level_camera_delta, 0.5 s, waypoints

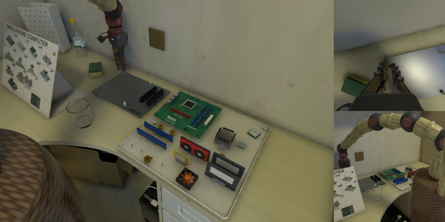R -232 545 927, 0 100 -1, 68 -1 -73, 11. Base. Camera 1379, 0 68 73, 100 0 0

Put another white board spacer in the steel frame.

R499513500501499501497 B500499500
